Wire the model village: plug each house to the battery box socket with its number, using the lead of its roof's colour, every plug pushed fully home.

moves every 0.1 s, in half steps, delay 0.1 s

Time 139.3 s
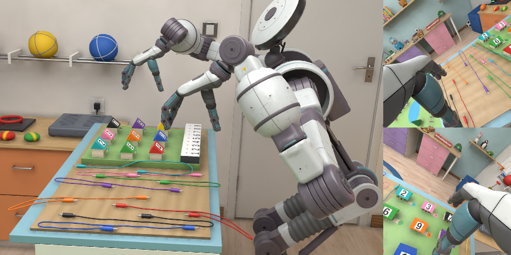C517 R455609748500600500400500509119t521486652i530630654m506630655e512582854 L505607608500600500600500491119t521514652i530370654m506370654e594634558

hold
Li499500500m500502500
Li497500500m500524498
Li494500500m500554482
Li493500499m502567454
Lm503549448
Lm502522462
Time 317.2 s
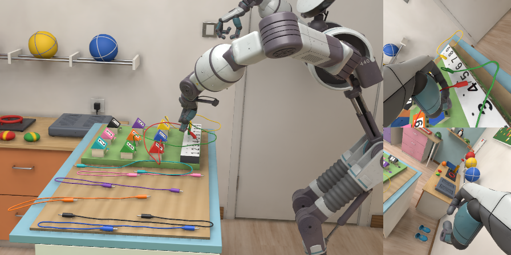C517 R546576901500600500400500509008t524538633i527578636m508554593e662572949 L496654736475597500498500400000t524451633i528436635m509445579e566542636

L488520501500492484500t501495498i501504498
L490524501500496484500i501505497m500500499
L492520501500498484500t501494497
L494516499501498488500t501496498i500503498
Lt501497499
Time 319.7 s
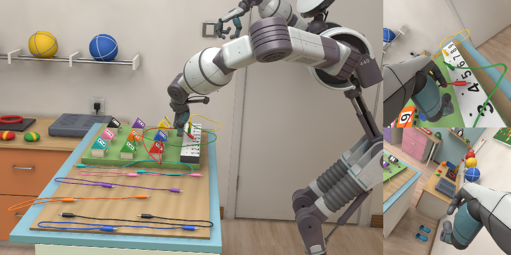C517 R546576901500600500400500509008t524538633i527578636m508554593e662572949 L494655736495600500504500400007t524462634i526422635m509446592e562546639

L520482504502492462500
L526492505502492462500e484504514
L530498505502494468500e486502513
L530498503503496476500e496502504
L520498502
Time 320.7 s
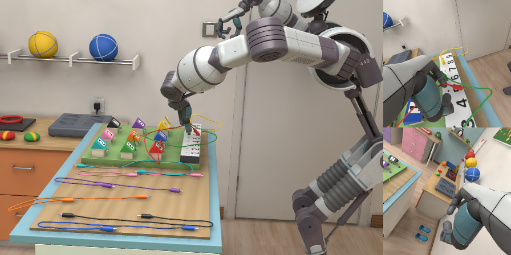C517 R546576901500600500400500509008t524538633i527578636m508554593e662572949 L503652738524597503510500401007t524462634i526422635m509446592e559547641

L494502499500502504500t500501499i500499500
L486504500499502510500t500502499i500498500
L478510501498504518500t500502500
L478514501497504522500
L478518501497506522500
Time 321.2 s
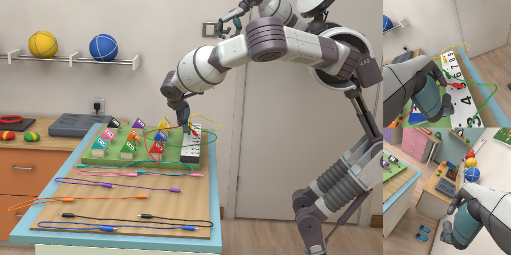C517 R546576901500600500400500509008t524538633i527578636m508554593e662572949 L499654738514599501508500400010t524463633i526420635m509446592e558547641

L480520502500506520500
L480524502500506518500
L484526502500504516500
L487524507
L491524509
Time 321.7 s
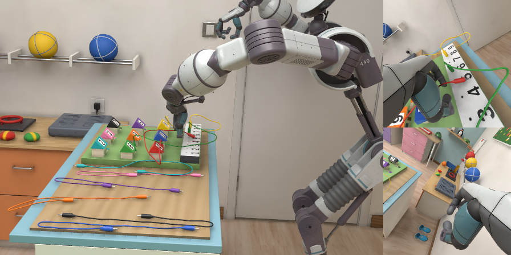C517 R546576901500600500400500509008t524538633i527578636m508554593e662572949 L494660738500600500504500400010t524463633i526420635m509446592e557549642

L494522513
L498516516
L500510516
L498504514
L499502508
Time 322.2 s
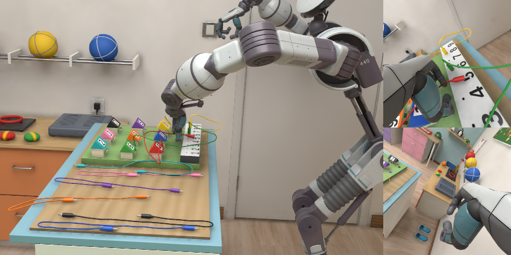C517 R546576901500600500400500509008t524538633i527578636m508554593e662572949 L493663742500600500504500400010t524463633i526420635m509446592e554551645

L500500504
hold
hold
hold
L501498508
L500494516
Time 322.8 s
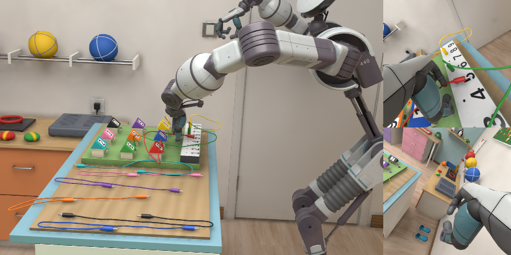C517 R546576901500600500400500509008t524538633i527578636m508554593e662572949 L493663742500600500504500400010t524463633i526420635m509446592e554551645

L500482514
L499468506
L500462500501494490500
L500462500502486480500
L498470498503478472500e502504496
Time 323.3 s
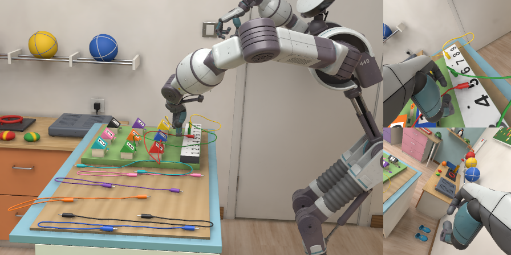C517 R546576901500600500400500509008t524538633i527578636m508554593e662572949 L493657744504600501506500400010t524463633i526420635m509446592e554547646

L499476494504476468500e503510494
L504488486506476466500e503516492
L504492482508476467500e510530481
L507500479508474469500e515542474
L509504475510476469500e517540474
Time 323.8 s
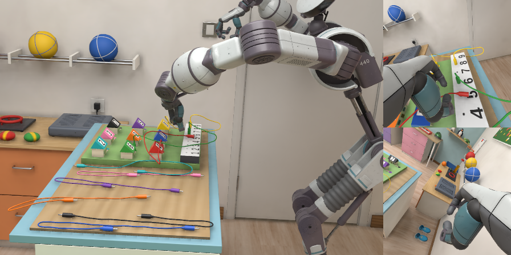C517 R546576901500600500400500509008t524538633i527578636m508554593e662572949 L495652742530595509527500404010t524463633i526420635m509446592e556553642

L511506473509480475500e519532474
L511506473509484479500e519524478
L506502485505490489500
hold
hold
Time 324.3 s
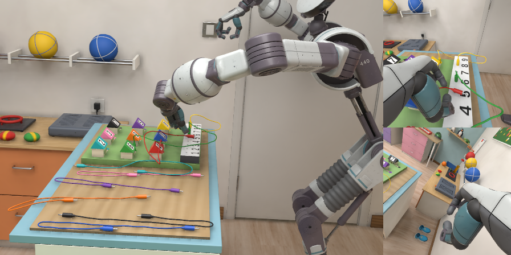C517 R546576901500600500400500509008t524538633i527578636m508554593e662572949 L498653737544587520541500409010t524464633i526420635m509446592e559558638

hold
L500500500
L505504505
L516514516500498500500
L525524527500496500500
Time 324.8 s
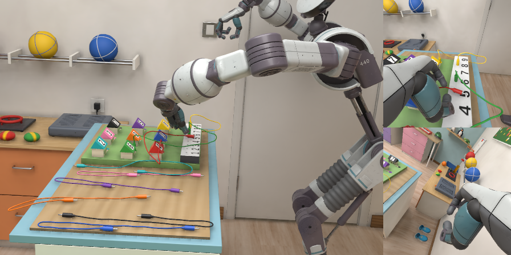C517 R546576901500600500400500509008t524538633i527578636m508554593e662572949 L498654738544587520541500409010t524464633i526420635m509446592e559558638

L527528529500494500500
L521528525500494500500
L513528514
L505522505
hold
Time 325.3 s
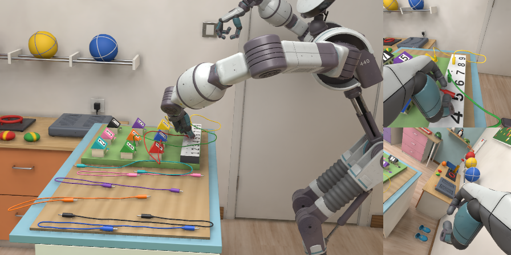C517 R546576901500600500400500509008t524538633i527578636m508554593e662572949 L503661744544587521544500410010t524464633i526420635m509446592e558560639

hold
Lt500498500i500502500
Lt500494500i501505500
hold
Li501505500
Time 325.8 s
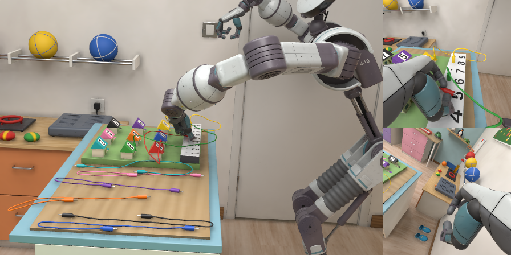C517 R546576901500600500400500509008t524538633i527578636m508554593e662572949 L503661744544587521544500410004t525459633i527424635m509446592e558560639

Li500505500
Lt500498500i500505500
Li500505500
Lt500501500i500501500
Lt500499499i501501499m500500499
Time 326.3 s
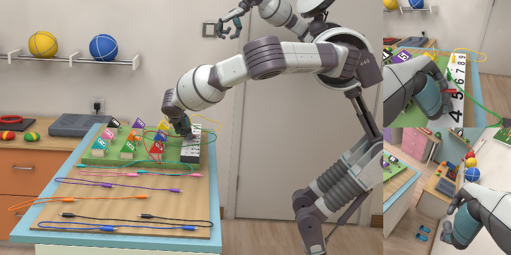C517 R546576901500600500400500509008t524538633i527578636m508554593e662572949 L503661744544587521544500410000t525458634i527429636m509446592e558560639

Lt500498498i501502498m500501496
Lt500496498i500503498
Li500503499m500500496
Lm500500496
Lm500500496
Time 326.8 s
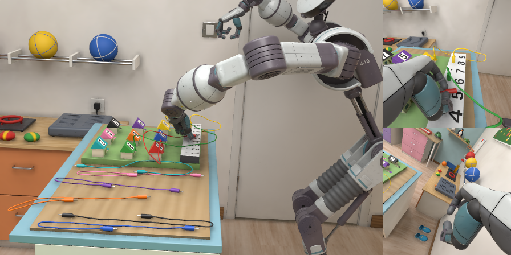C517 R546576901500600500400500509008t524538633i527578636m508554593e662572949 L503661744544587521544500410000t524457633i527430635m509446587e558560639

Lm500500496
L500502500m500500497
hold
Lm500499498
L500504500
hold
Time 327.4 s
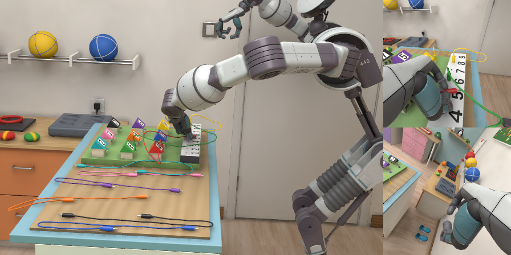C517 R546576901500600500400500509008t524538633i527578636m508554593e662572949 L503661744543587521544500410000t524457633i527430635m509446582e558560639

hold
L499500494
L497500488
L496498481
L497500477
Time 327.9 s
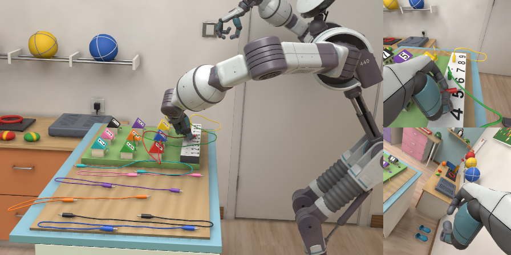C517 R546576901500600500400500509008t524538633i527578636m508554593e662572949 L503661742544587521544500410000t524456633i527430635m509446582e559561638

L496500479m500499499
L496504481t500499500i500501500m500499501
Lm500500502
hold
Lm500500499
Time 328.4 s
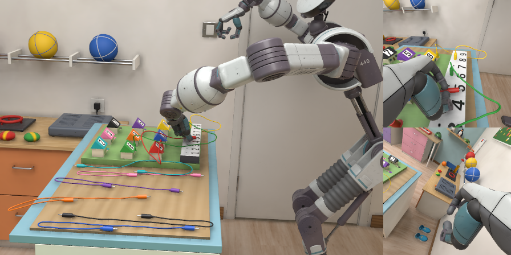C517 R546576901500600500400500509008t524538633i527578636m508554593e662572949 L502661738544587521544500410000t525456633i527430635m509445583e561561636

Lt500501500i500499500
hold
Lt500502500i500498500
Lt500502500
Lt500505500i500497500
Lt500505500i500497500
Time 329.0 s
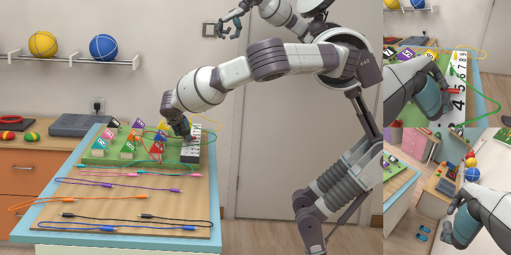C517 R546576901500600500400500509008t524538633i527578636m508554593e662572949 L502662738544587521544500410000t525457632i527428635m509445581e561561636

Lt500505500
hold
Lt500501501
L504500500t500499501
L508500501t500499500
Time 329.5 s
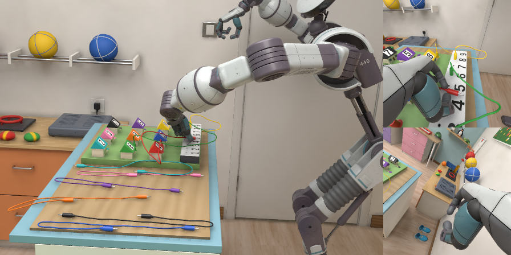C517 R546576901500600500400500509008t524538633i527578636m508554593e662572949 L502662738544587521544500410007t525462632i527426635m509445581e561561636

L510502503t500499500
L508502503t500499500
hold
L502502500
Lt499499501i499502500m499501512
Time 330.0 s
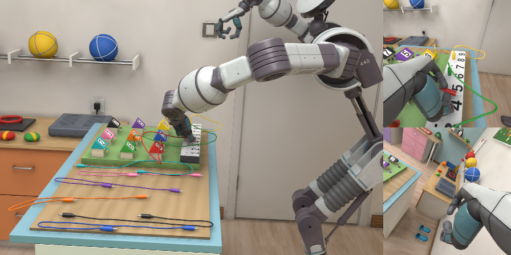C517 R546576901500600500400500509008t524538633i527578636m508554593e662572949 L504662739544587521544500410005t525461632i527426635m509445581e561561636

Lt499496501i500505500
Lt499496501
Lt500496501i501505500
Lt500501500i500501500
Lt500499499i500502499m500500498
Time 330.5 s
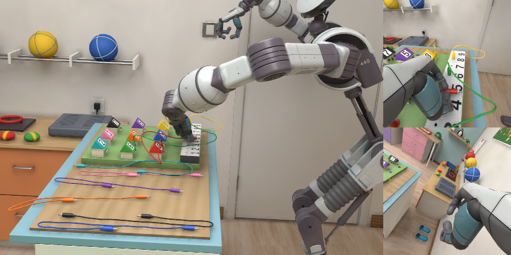C517 R546576901500600500400500509008t524538633i527578636m508554593e662572949 L504661738544587521544500410000t525457633i527430636m508446593e561561636

Lt500498498i500502498m501501496
Lt500497499i501503498
Lm500500496
Lm500500496
Li500503499m500500496
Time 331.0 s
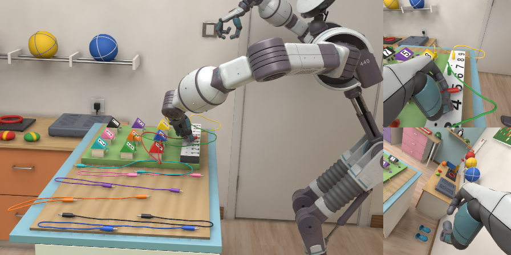C517 R546576901500600500400500509008t524538633i527578636m508554593e662572949 L504662739544587521544500410000t525457632i528431635m509446588e561561636

Lm500500496
L498502500m500500496
L494500499
L488500497t499497500m500499498
L486500496
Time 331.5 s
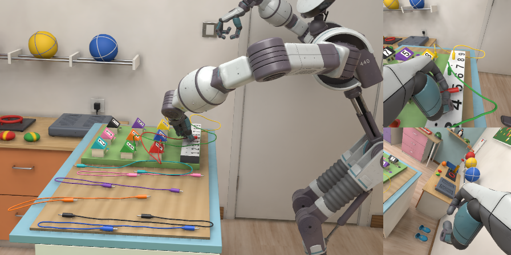C517 R546576901500600500400500509008t524538633i527578636m508554593e662572949 L503662738543587521544500410000t525457633i527431635m509446582e561561636

L488500497t499498499i500502499m500499500
L492502497m500500502
L494504497
Lm500500502
Lt500499500i500501500m500499500
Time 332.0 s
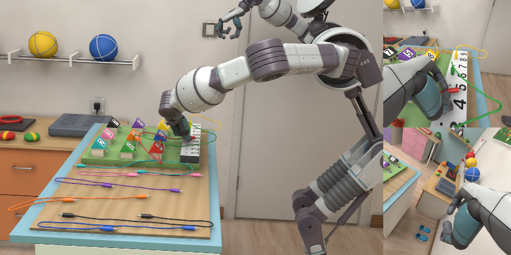C517 R546576901500600500400500509008t524538633i527578636m508554593e662572949 L501662738544587521544500410000t525457632i527431635m509446583e560562637

Lt500500501i500501500m500500499
Lt500501500i500499500
L500502500
Lt500502500i500498500
Lt500503501i500498500
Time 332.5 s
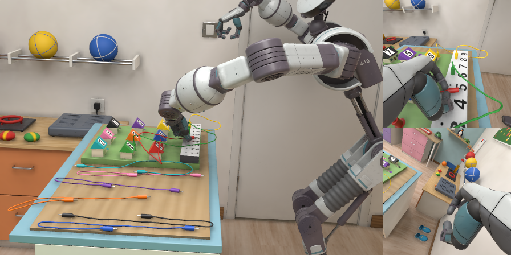C517 R546576901500600500400500509008t524538633i527578636m508554593e662572949 L501662738544587521544500410000t525457632i527430635m509446583e560562637

Lt499507501i499494500
Lt499511502i499489499m500500505
Lt499512502i499491500m500500507
Lt498510501i499495500m500500507
Lm500500505
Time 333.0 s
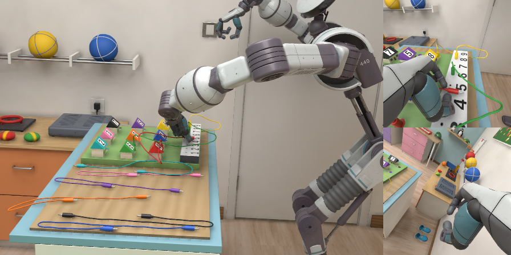C517 R546576901500600500400500509008t524538633i527578636m508554593e662572949 L501661738544587521544500410013t525466633i526420635m509446588e560561637

Lm500500503
Lt498502501m500500502
hold
Lt498501501m500500501
Lt498500500
hold
Lt499499500
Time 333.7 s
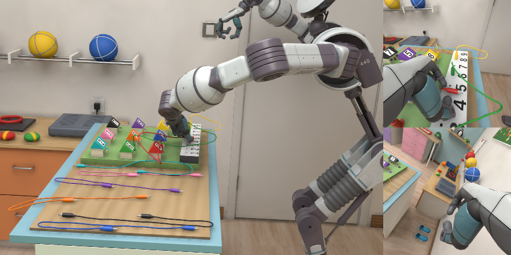C517 R546576901500600500400500509008t524538633i527578636m508554593e662572949 L501661738544587521544500410015t524468632i526419635m509446593e560561637

hold
Lt499498500
hold
Lt499498501
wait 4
L502502502502508500500t500497500i500501500
L504498504502516500500t500498500i500502500m500500499
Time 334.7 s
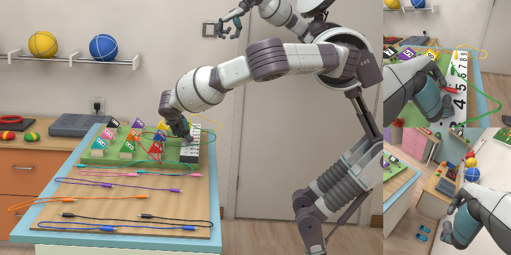C517 R546576901500600500400500509008t524538633i527578636m508554593e662572949 L501661738544588521543500410012t524465633i526419635m509446593e560562637

L505498507500524500500t500497499i500503499m500500496
L507498509500530500500i500503499
L507500509500534500500t500500501i500499500m500500502
L507502507500532500500t500500501
L504506504500522500500
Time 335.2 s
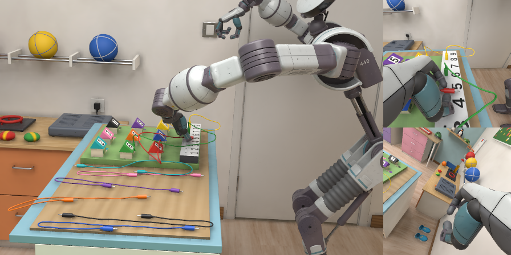C517 R546576901500600500400500509008t524538633i527578636m508554593e662572949 L503661739547588509519500402009t524463633i526421635m509446592e554563643

L502506502500512500500
hold
Lt499501500
hold
Lt499497501i500503501
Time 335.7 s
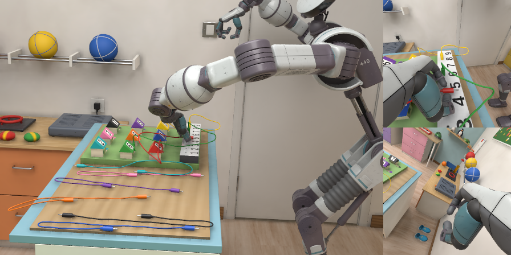C517 R546576901500600500400500509008t524538633i527578636m508554593e662572949 L503662739548588507513500401009t525463632i526420635m509446593e552564645

Lt499496501i500504501
Li500505500
Li501505500
Lt499498500i501505500
Lt499498500i501505500
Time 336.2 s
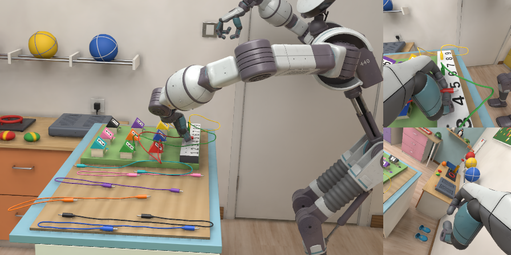C517 R546576901500600500400500509008t524538633i527578636m508554593e662572949 L503661739548588507513500401002t525459633i527427636m509446593e552564645

Lt499497500i501505500
Lt499501500i500501499
Lt499500499i500502498m500500498
Lt499498499i500503498m500501496
hold
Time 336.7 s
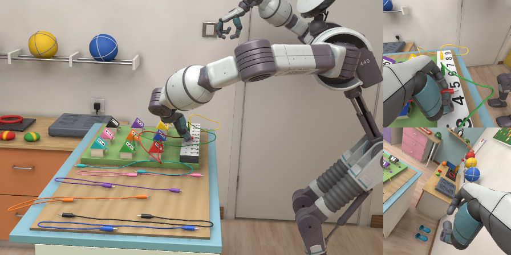C517 R546576901500600500400500509008t524538633i527578636m508554593e662572949 L503662739548588507513500401000t525459632i527430635m509446591e552564645

Lm500500496
Lt499497500m500500496
Lm500500496
Li501503499m500500496
Lm500500496
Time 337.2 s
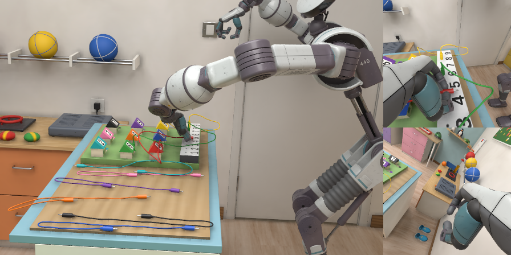C517 R546576901500600500400500509008t524538633i527578636m508554593e662572949 L503662739548588507513500401000t525458632i527430635m509446585e552564645

Lt500496499i501504499
L500498500t500494498i501506497m500499497
L500490500t500493498i501507497
L502480500500500502500m500499498
L502474500499500506500t500496499i500504499m500499498
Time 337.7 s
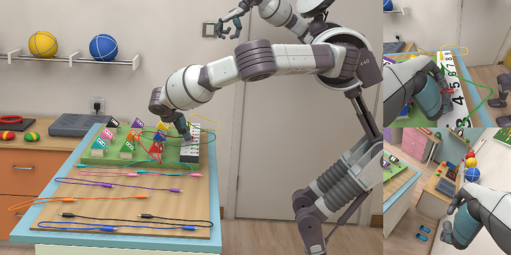C517 R546576901500600500400500509008t524538633i527578636m508554593e662572949 L503660739547588507513500401000t525457633i528431635m509445581e553563644

L502476500496500518500i500503499e520468482
L500480498495498530500e529462475
Re504496500 L500482500496500538500m500500501e535460472
L502486498495500540500t501495498i501504498m500499500e535464472
L504490500493500539500t501496498e535466474
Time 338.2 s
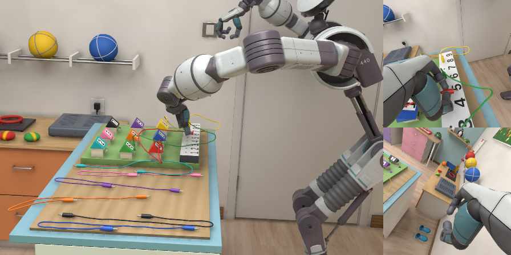C517 R546576901500600500400500509008t524538633i527578636m508554593e663571949 L502656739525597503514500401000t525458633i527431636m509444580e559554639

L502486500493500539500t500495498i501505498
L502488500495500540500t500496498m500501500
L502488498495500540500
L502490496495500540500t500495498
L500490498493500539500i501505497
